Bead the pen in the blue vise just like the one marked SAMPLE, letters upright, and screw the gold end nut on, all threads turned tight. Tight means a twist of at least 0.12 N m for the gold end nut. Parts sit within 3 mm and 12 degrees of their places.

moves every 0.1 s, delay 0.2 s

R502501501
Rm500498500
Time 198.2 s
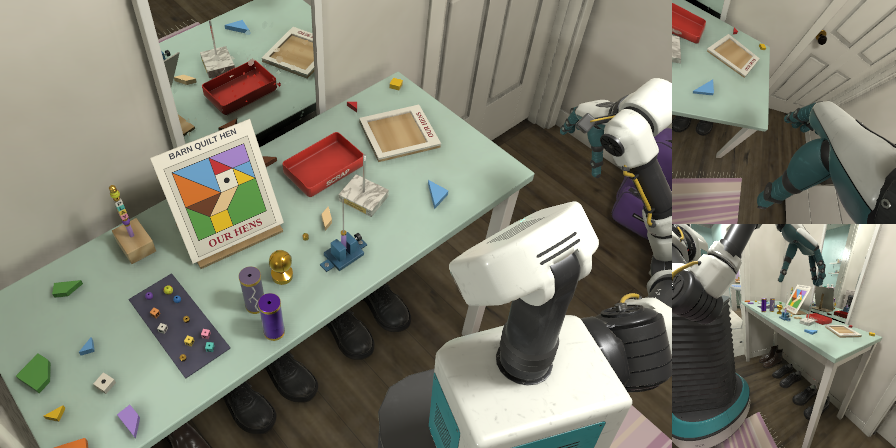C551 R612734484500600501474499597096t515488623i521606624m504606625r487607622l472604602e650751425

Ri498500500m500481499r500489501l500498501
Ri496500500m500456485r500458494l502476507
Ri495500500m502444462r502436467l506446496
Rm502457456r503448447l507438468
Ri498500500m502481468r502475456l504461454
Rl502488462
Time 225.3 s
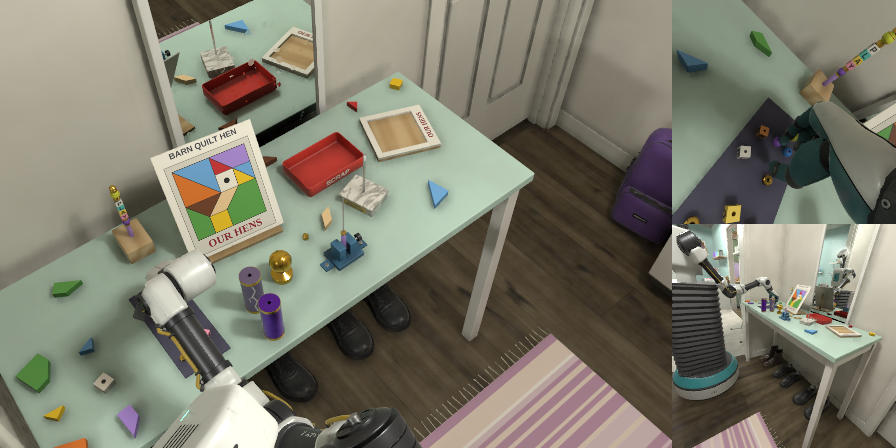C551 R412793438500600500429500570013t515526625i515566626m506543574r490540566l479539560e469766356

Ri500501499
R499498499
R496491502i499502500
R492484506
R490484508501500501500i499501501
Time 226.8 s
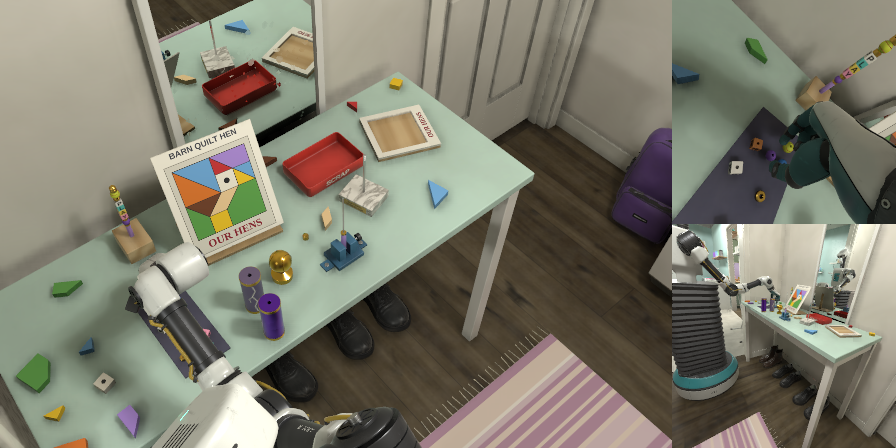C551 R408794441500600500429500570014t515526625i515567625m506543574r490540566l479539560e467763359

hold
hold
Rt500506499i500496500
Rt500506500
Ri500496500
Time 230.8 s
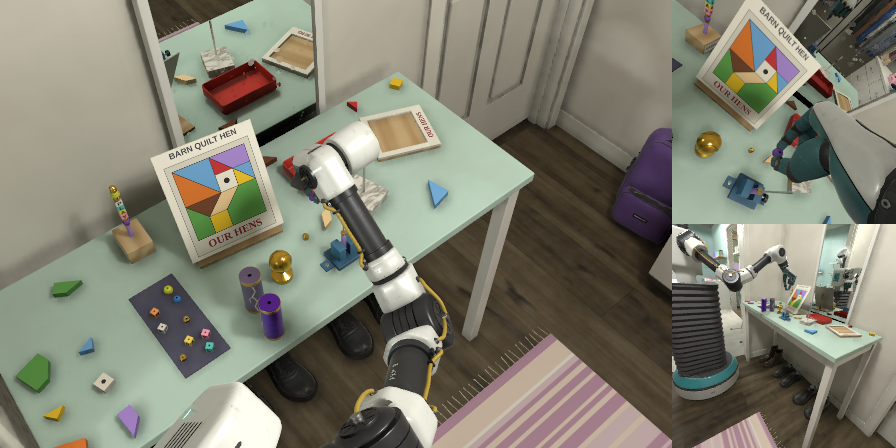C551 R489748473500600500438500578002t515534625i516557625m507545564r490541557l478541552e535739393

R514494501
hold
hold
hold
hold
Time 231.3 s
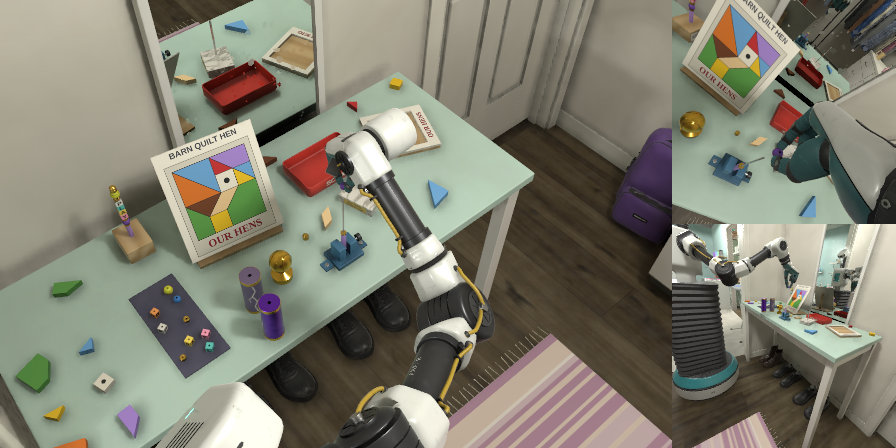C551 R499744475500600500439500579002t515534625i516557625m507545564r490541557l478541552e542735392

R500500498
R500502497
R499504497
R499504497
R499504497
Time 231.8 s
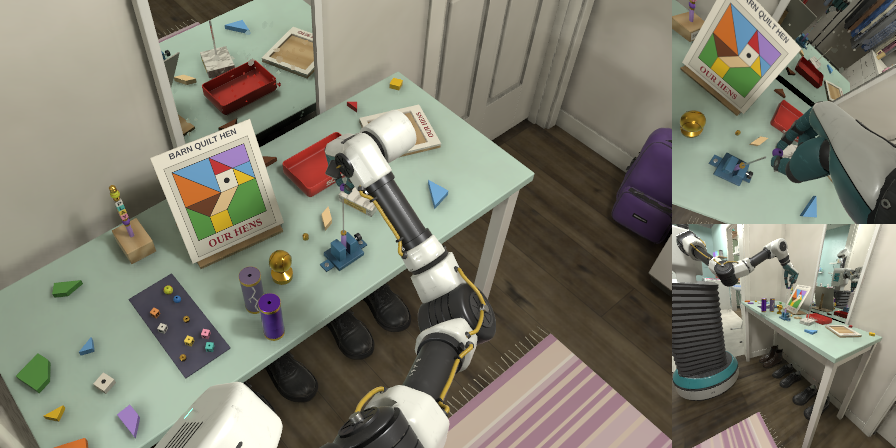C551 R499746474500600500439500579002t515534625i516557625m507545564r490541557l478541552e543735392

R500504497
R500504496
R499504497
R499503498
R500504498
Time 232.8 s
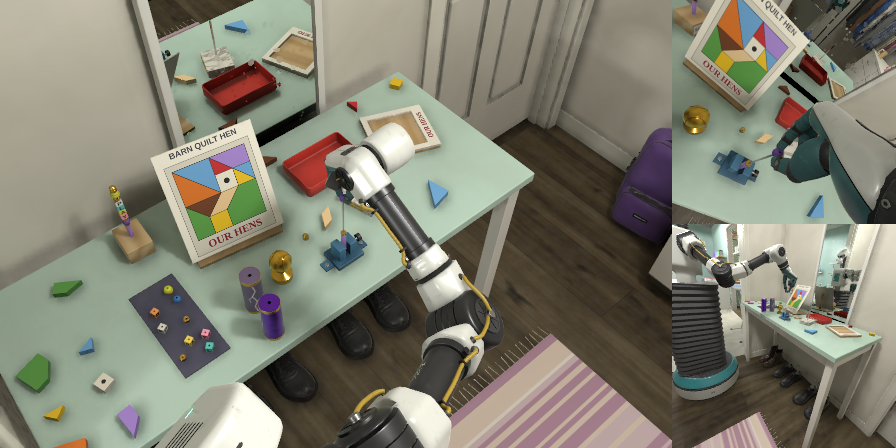C551 R499752473500600500439500579002t515533625i516557625m507545564r490541557l478541552e546737389

hold
hold
R500509499
R500521499
R499529499
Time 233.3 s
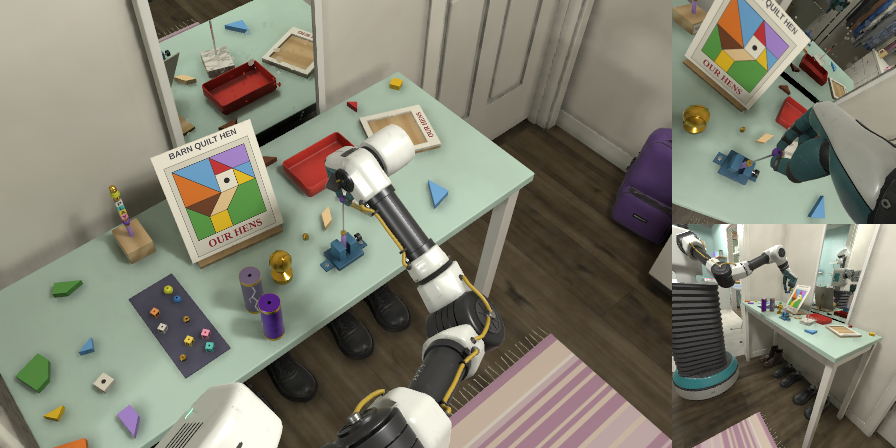C551 R499753473500600500439500579003t515533625i516557625m507545564r490541557l478541552e546737389

R500530499
R500530498
R500530498
R499524499
R499518499t500507498i501494498r500501500
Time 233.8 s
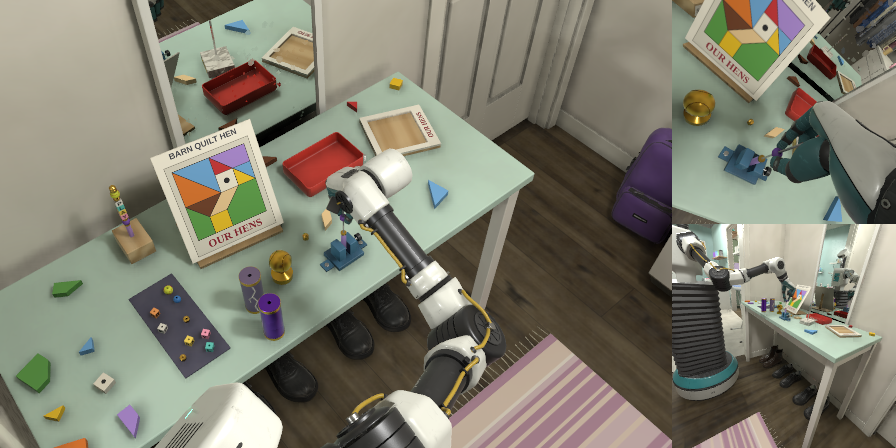C551 R499770473500600500439500579003t515533625i516557625m507545564r490541557l478541552e547743385

R499508499t500502499i500498499
Rt500499500i500501500r500499500
Rt500497500i499503500r500499500
Rt500495500i499505500
Rt500493499i499510500m500500502r500500502l500500502
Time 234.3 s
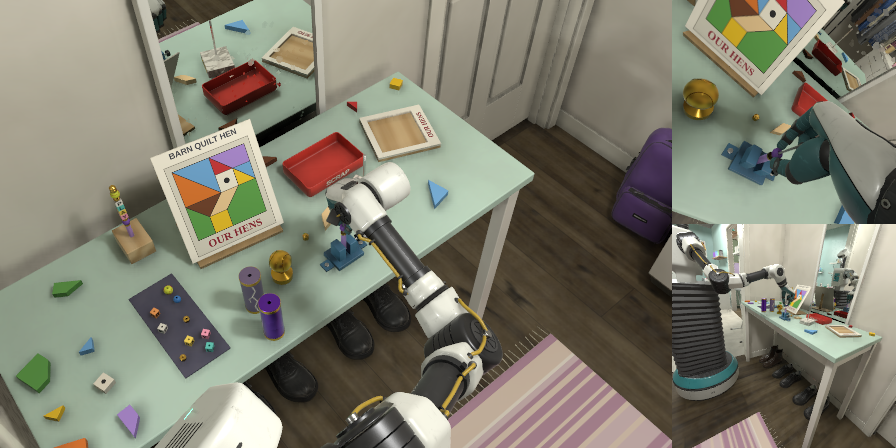C551 R499775474500600500439500579006t515530625i516559625m507545564r490541557l478541552e546745384

Rt500496499i499507500m500497505r500499506l500500503
Rt500499499i500504500m500499504l500499504
Rt500501500l501498505
Rm500500502r500500502l501498503
Rt500501500m500500502r500500502l501499503
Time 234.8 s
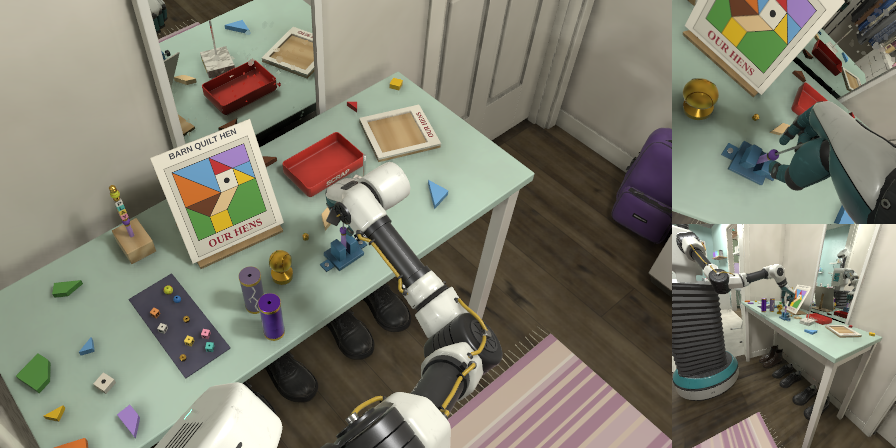C551 R499775474500600500439500579014t515526624i515567625m507543568r490540563l478540556e545745384

Rr500500502l500500502
Rm500500502r500500502
Rm499500502l500500501
Rt499496501i499506501
Rt499484502i499518502m500501502
Rt500471501i500531500
Rt501467498i501529498m500500502
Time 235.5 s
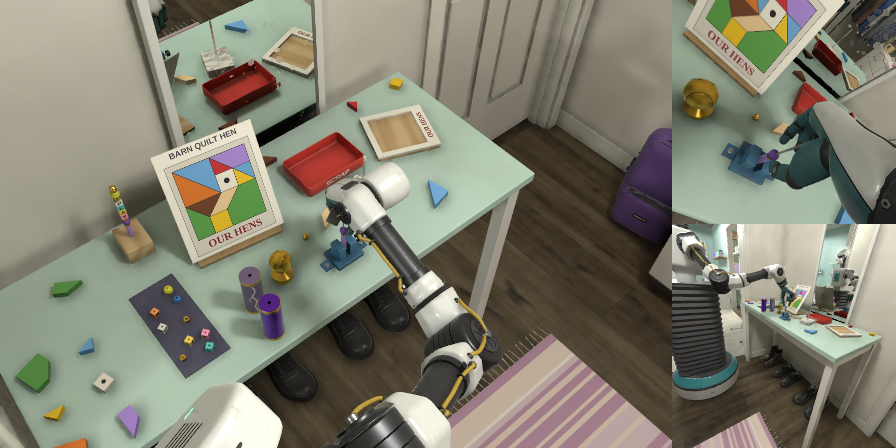C551 R499775474500600500439500579028t514518626i514578627m506543573r490540566l479539560e545745384

Rt501475496i501521496
Rt500487497
hold
hold
hold
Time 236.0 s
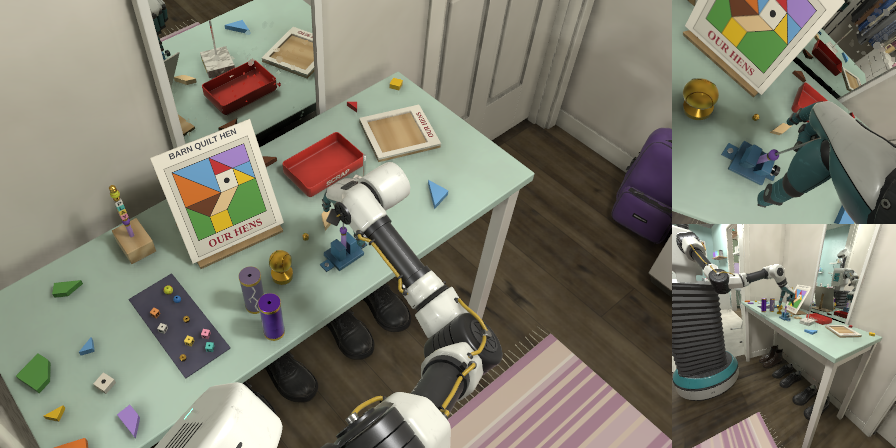C551 R499775474500600500439500579071t515488623i515605624m506543574r490540566l479539560e545745384

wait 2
R500482498t500510502i500490502
R500464498t500516500i499482497
R500449499t500515499i500483496
R498447498t500511494i500486487
R487453494500498500500t500510489i501488486
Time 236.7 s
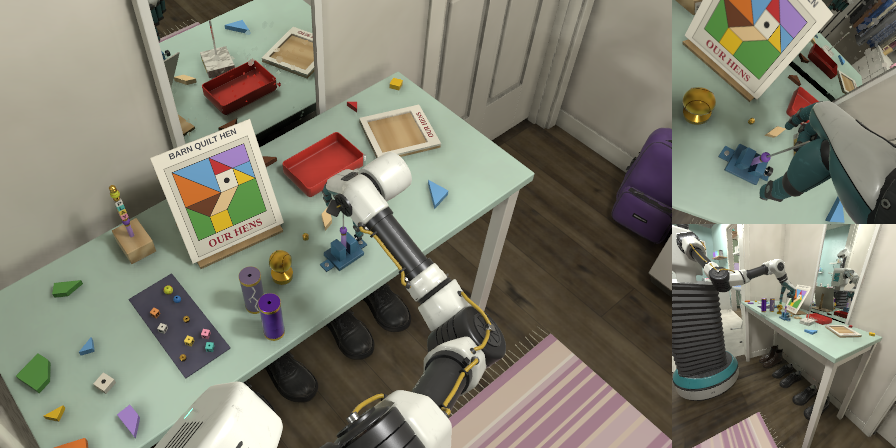C551 R499764473500600500439500579048t515502624i515588622m506543574r490540566l479539560e547741386

R474467490500495500500t501511485i501489489
R460486485500492500500t501512487i501490494
R451501482500491500500t501512492i501491498
R448510481500490500500t501510497i501495499
R447510481500490500500t501509499i500495500
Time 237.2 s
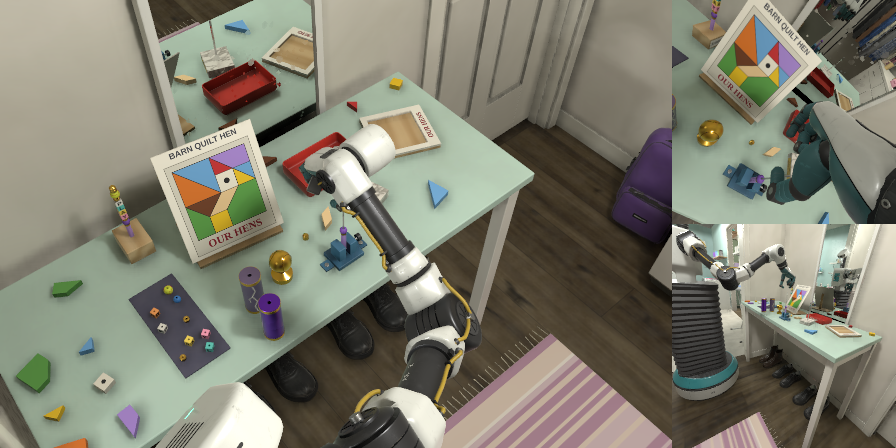C551 R481751468500600500430500572020t516521606i517570607m506543574r490540566l479539560e533743391

R448511480500490500500t500498500i500499500
R448512479500490500500t500498500i501497499m500500497r500500498l500500498
R449513479500489500500t500500501i500498500m500501500r500501500l501500500
R450515478500489500500t500503500m500500501
R452518477500490500500t501504500m500500502r500500501l500500501
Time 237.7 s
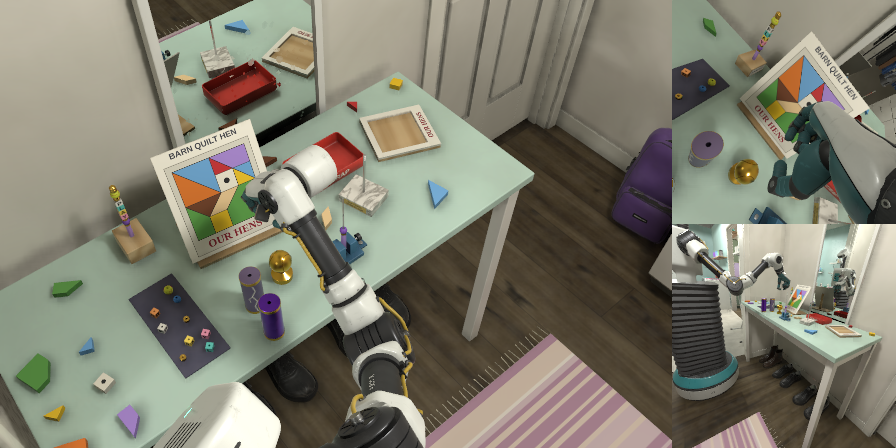C551 R457758459500600500419500559016t517523606i518566607m506543572r490540565l479539559e507754388

R454521476500490500500t500501499i500498500
R457526475500489500500t501503499i501496499m500500497r500500497l500500498
R461529474500489500500t500500499i500499500m500501500r499500500l501500500
R465533472500490500500t500501500i500501500m500500501r500500501
R469535472501490500500l500500501
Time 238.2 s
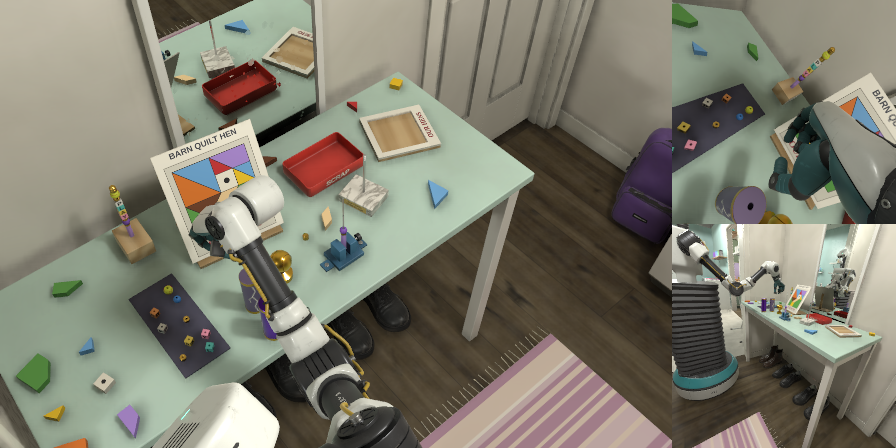C551 R434771447500600499409501542010t517528606i518563607m506543572r490540564l479539559e488760378

R471539471501490500500m500500501
R474538473500491501500
R481531480500493501500
R489524487500496500500
R495513494
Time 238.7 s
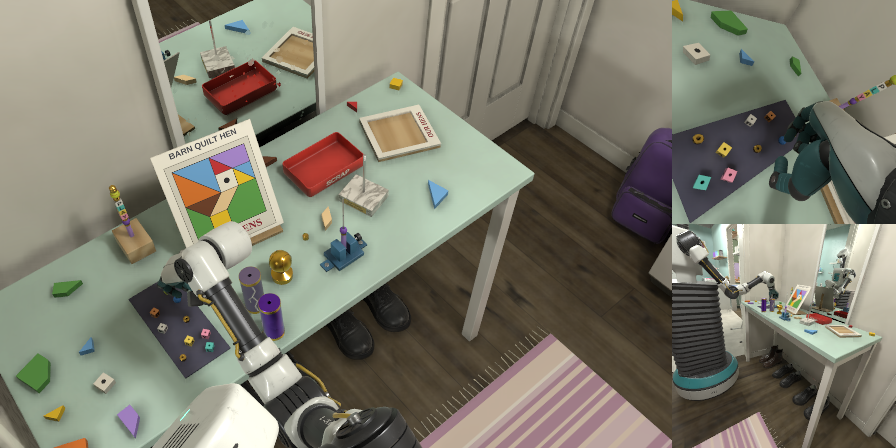C551 R420790434500600500404500527011t517528606i518565607m506543574r490540566l479539560e480767365

hold
hold
hold
R501509499
R501519498
R501521498
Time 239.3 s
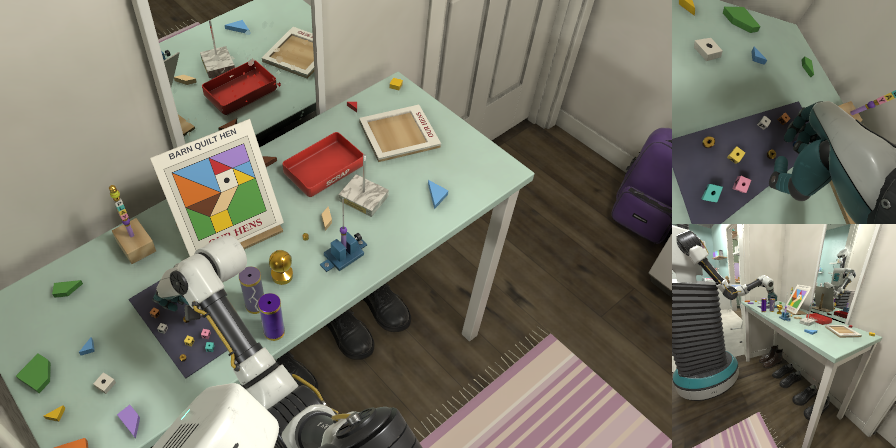C551 R419794433500600500403500526011t517528606i518565607m506543574r490540566l479539560e479767363

R500513499
R500506499
hold
hold
Rt500505501i500496501
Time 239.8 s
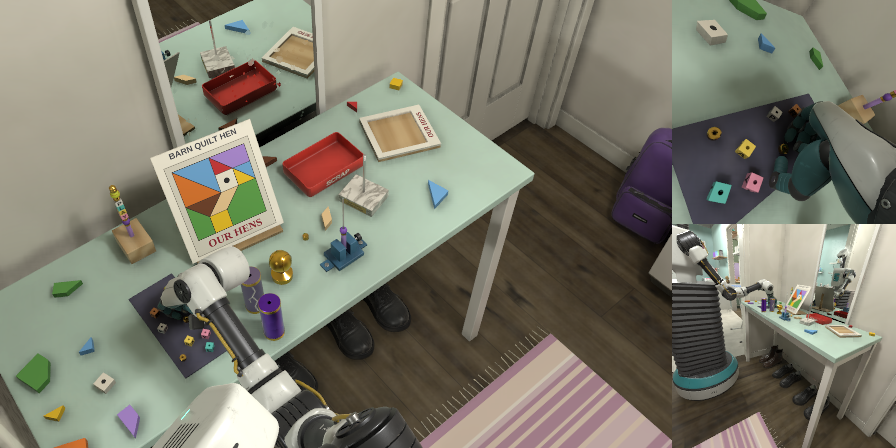C551 R419802433500600500404500526011t517528606i518565607m506543574r490540566l479539560e481769362

hold
Rt500504500i500495500
Rt500502500i500495500
Ri500495500
Rt500498500i500495500
Rt500496500i500495500
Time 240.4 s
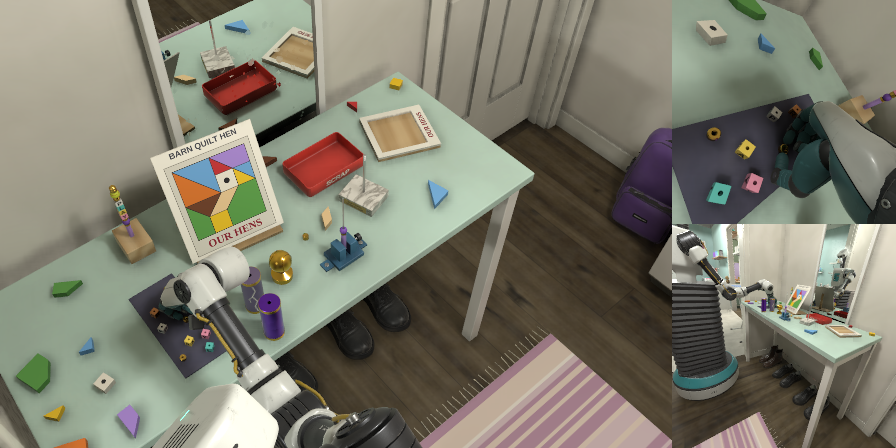C551 R419801433500600500404500526004t517533607i518560608m506543574r490540566l479539560e481769362

Ri500495500
Ri501495500
Ri501495500
Rt500501499i500499499
Rt500505498i500498498m500500498r500500498l500500499
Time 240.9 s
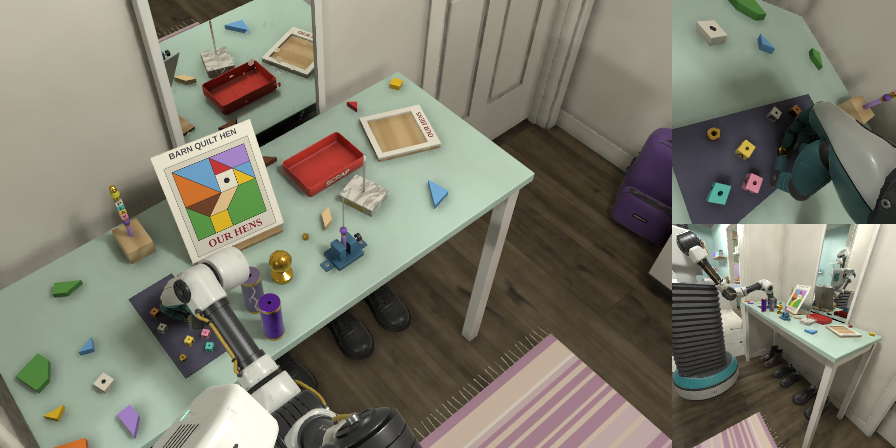C551 R419801433500600500404500526005t517529607i519555608m506543574r490540566l479539560e481769362

Rt501505498i501497498m500500497r500500497l501500497
Rm500500497
Rm500500497r500500497
Ri500496498m500500497r500500497l500500498
Rm500500497l500500498
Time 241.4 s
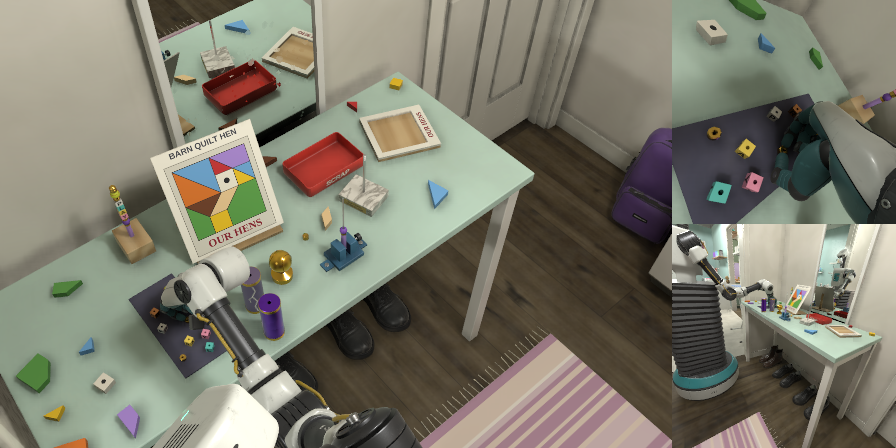C551 R419801433500600500404500526002t518533606i519555608m506544571r490540563l479539557e481769362

Rm500500497r500500497l500500498
Rm500500497l500501498
R501490500
R503476501t499502499m500501497r500501498l500501498
R508461504501503500500
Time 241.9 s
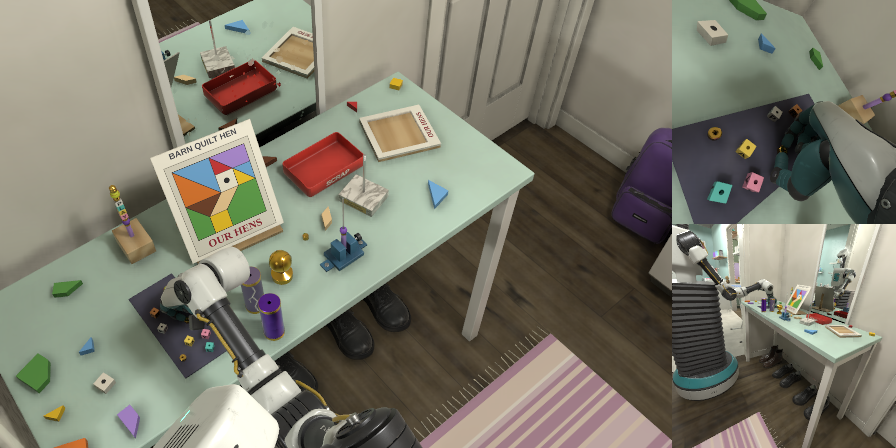C551 R419801433500600500403500526002t518533606i519555608m506544566r490540559l479540554e481769362

R516455507500506500500
R523452510500508500500r499501499l500501499
R526451513500509500500
R527453513500509500500
R529456514500509500500
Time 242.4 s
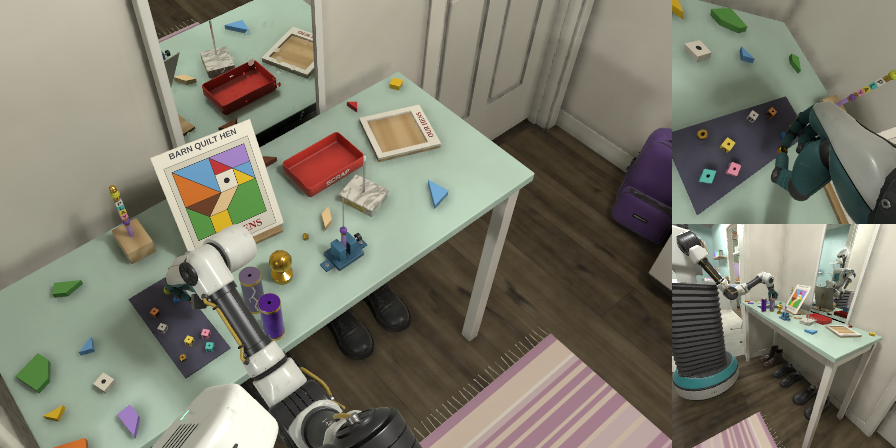C551 R427782437500600500406500535002t518533606i519556608m506545564r490541558l478541552e485766369

R533459515500509500500
R536463517499510500500
R539468519500510500500
R543473521500510500500
R545479521500509500500
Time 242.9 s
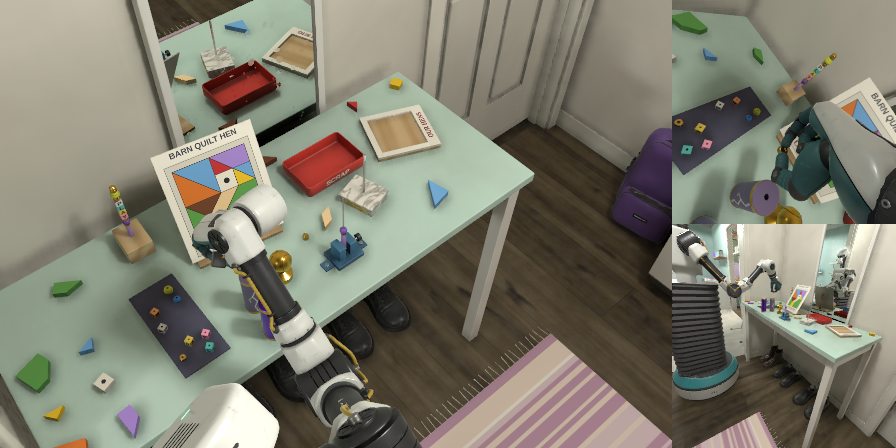C551 R443761446500600500414500550002t518533606i519556608m506545564r490541557l478541552e498760381

R546483522500510500500
R547488523500510500500
R547491523500509500500
R548493523500509500500
R548495523500509500500
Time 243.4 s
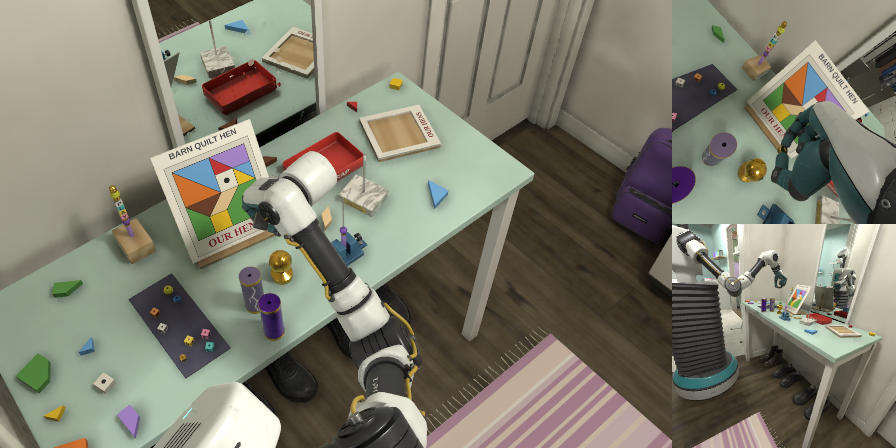C551 R467753458500600500423500564002t518533606i519556608m506545564r490541557l478541552e523750389

R548495523500509500500
R548495523500509499500
R541495520501508500500
R531496515501506500500
R519497508501504500500
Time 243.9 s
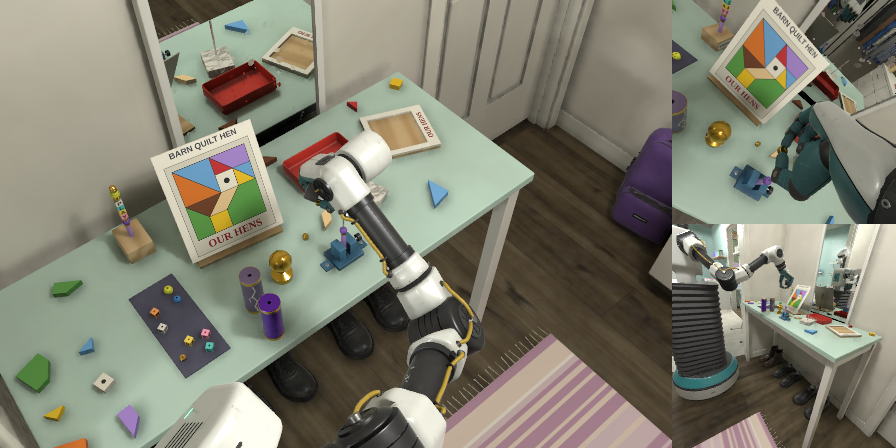C551 R494751471500600500436500576002t518533606i519556608m506545564r490541557l478541552e543738390

R508497503
hold
hold
R500499498
hold
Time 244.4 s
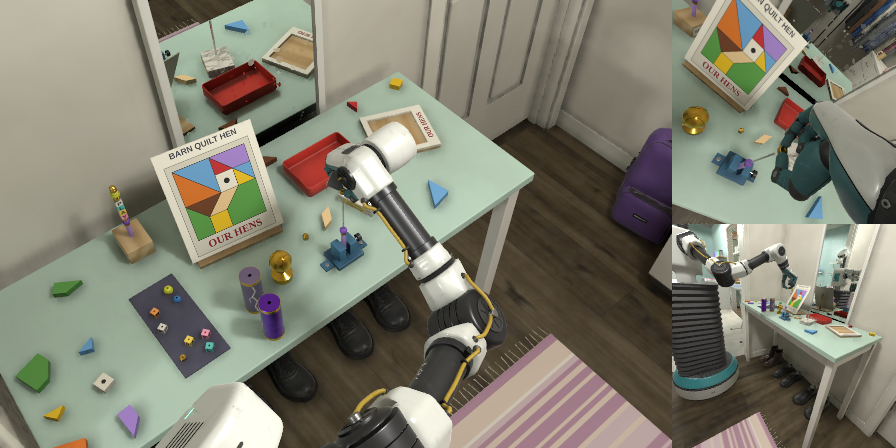C551 R499750474500600500438499579002t518533606i519556608m506545564r490541557l478541552e546736389

hold
R500499499
R499501499
R499503499
R499505499
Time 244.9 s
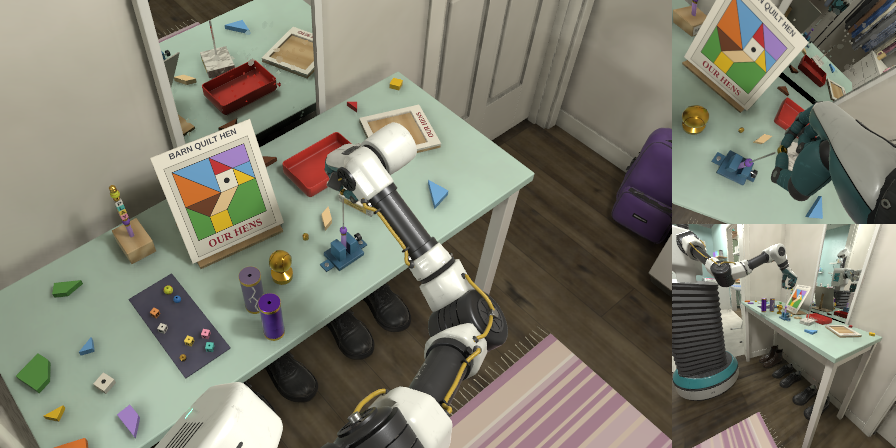C551 R499751474500600501438499579002t518533606i519556608m506545564r490541557l478541552e547736389

R500505499
R500504500t499501499i501495497r500501500
R500503500
R499504499
R499504498
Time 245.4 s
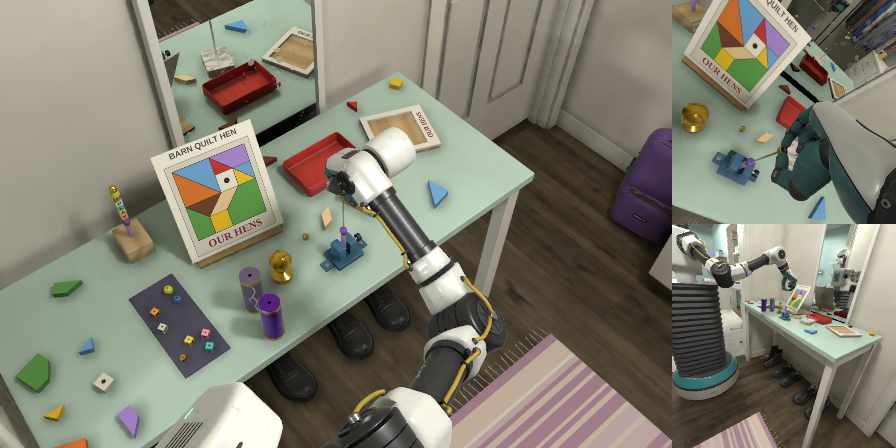C551 R499755474500600501438500579002t517533606i519555608m506545564r490542557l478542552e546737389

R500504498
R500503498
R500502499
hold
hold
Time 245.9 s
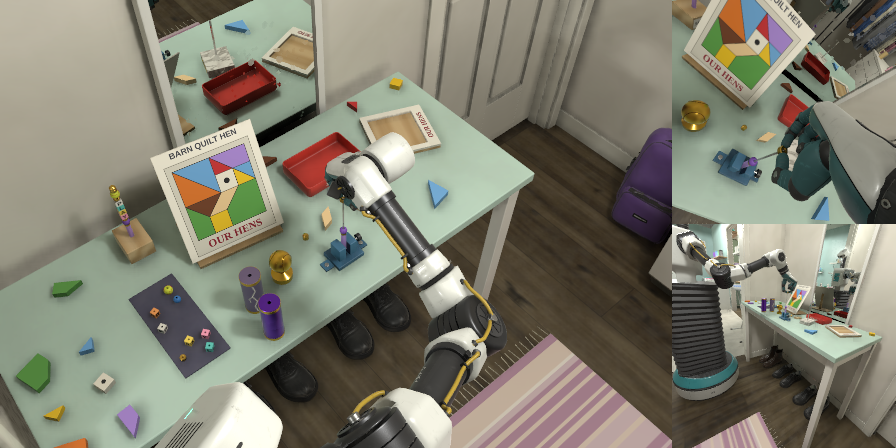C551 R499757474500600501438500579002t517533606i519555608m506545564r490542557l478542552e547738388

hold
R500509499
R500522499
R500531499
R500532499
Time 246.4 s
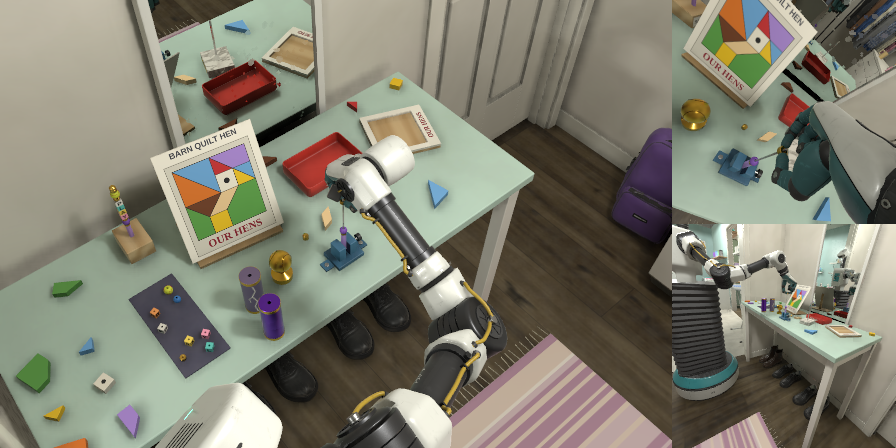C551 R499762474500600501438500579002t517533606i519555608m506545564r490542557l478542552e547740387

R499527498
R499520498i501496498
R500510499500500500500t500501500i500499500
Rt500499500i500501500
Rt500496501i499503500
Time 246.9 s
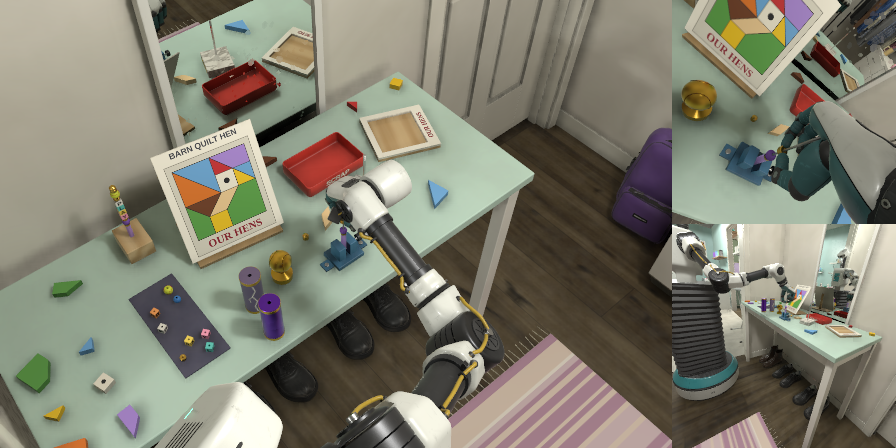C551 R499775474500600500438500579002t517532607i519555608m506545564r490542557l478542552e546745384

Rt500494500i500505499
Rt500493499i499510499m500499504r500498503l500500502
Rt500498499i499508500m500500506r500497504l501498505
Rt500501499m500500506r500499506l500499504
R499498498t500503500m500500506r500500505
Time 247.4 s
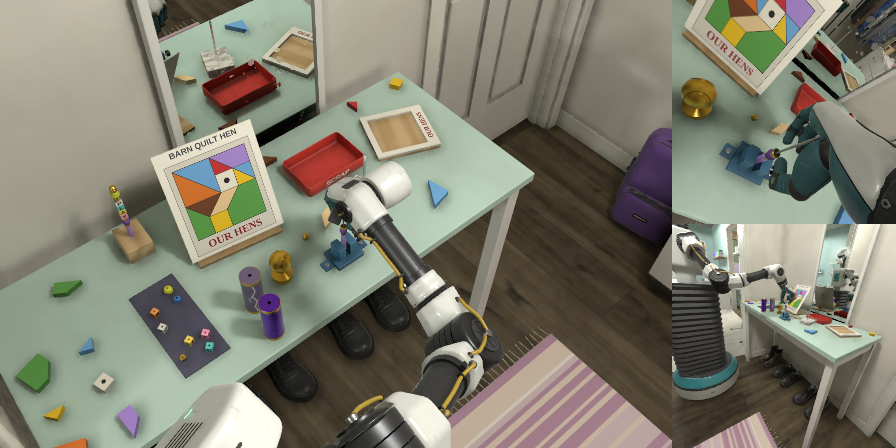C551 R499775474500600500438500579014t517525606i518565607m506544568r490540560l478541554e546745384

Rl500500502
Rr500500502
Rm500500501r500500502
Rm500500501l500500501
hold
Rt501497504i499503506l501500501
Rt501487514i498516515
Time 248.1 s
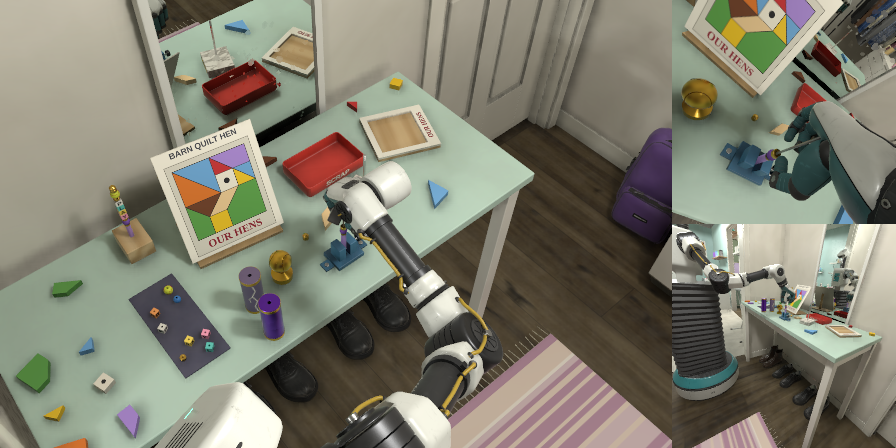C551 R499775474500600500438500579011t517528606i517566608m506544574r490540566l478540558e546745384

Rt502475518i498530516
Rt499467513i499534509l500499501
Rt499472504
Rt497484498
Rt497493498i500502499
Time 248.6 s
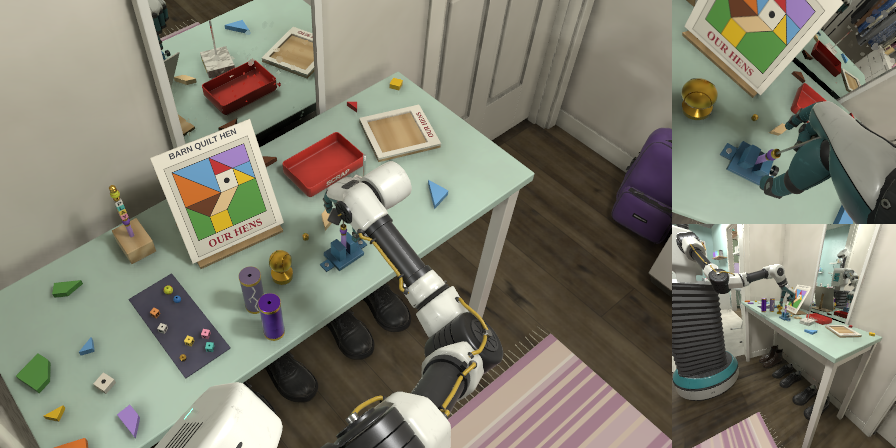C551 R499775474500600500438500579067t517492624i515604624m506544574r490540566l478539559e546745384

Rt498497499
hold
Ri500503499
R500496499t500505501i500494500
R500481499t500512501i500488500
R500463499t500513501i500487500
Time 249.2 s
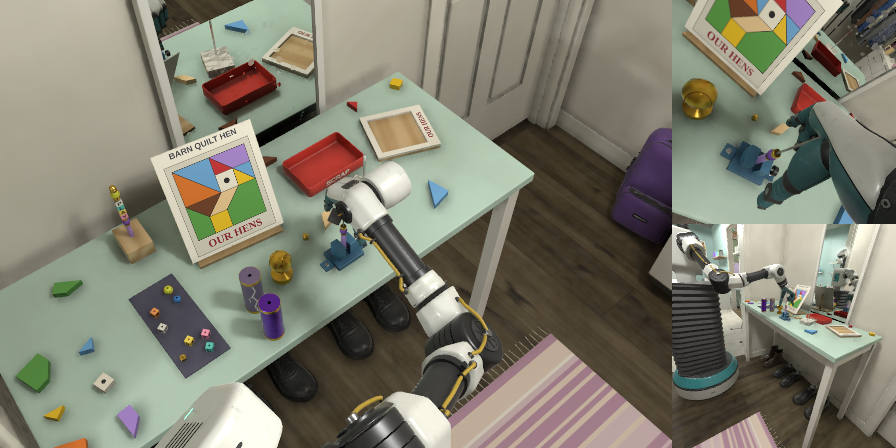C551 R499775474500600500438500579070t515488623i515603625m506544574r490540566l478539559e546745384

R500447499t500513500i500488500
R497445496t500513500i500487500
R487453489499497499500t500513500i500487500
R474469479499493499500t500513500i500488500
R462489471500490500500t500511500i500488500
